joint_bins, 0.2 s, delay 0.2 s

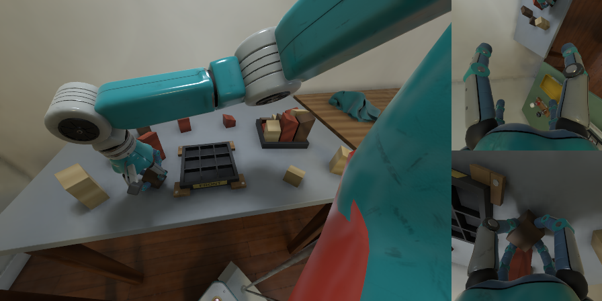R joints 48 15 -62 77 38 -95 36, 447 -102 33, 11 -21 -97, 88 47 0, 35, tips 0 -25 122, 25 0 122, 0 24 122, -25 0 122. L joints -13 42 62 140 -73 94 -132, 264 404 393, 65 -55 -52, -75 -55 -36, 126, tips 0 73 123, 73 0 123, 0 -73 123, -73 0 123. Torso joints 514. Base. Head -46 43. Camera 134 -59 353, 51 -52 -68, -72 -70 0

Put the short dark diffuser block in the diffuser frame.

119 150 132 173 123 126 134 42 128 128 128 128 128 128 128 128 128 128 128 128 128 128 128 128 128 128 128 255 128 128 128 128 128 128 128 128 128 128 128 128 128 128 128 128 128 128
